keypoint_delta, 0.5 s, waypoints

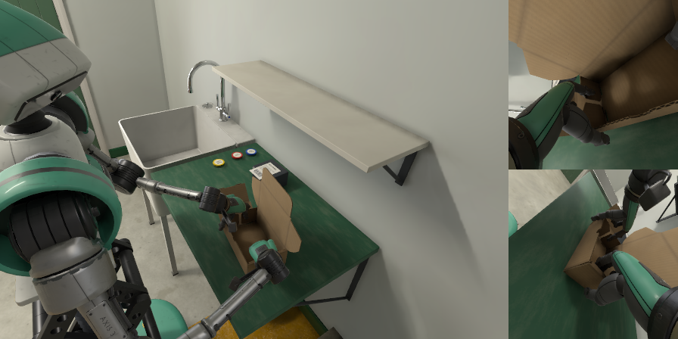R 63 766 538, 25 95 20, -41 -8 91, 23, tips 15 27 125, 23 65 125, 6 66 125, -10 41 65, -22 39 59. L -41 760 718, -14 96 22, -79 2 -61, 92, tips 16 5 124, 25 -100 126, 5 -102 126, -10 -41 66, -21 -39 59. Base. Camera 807, 3 59 81, 100 -5 0

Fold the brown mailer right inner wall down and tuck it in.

R502511501496500502500501494t500500500i500500500r501499502l501500499 L503506501490497497497502502t499503500i490492496m509500500r500500499l500500500 B500500500
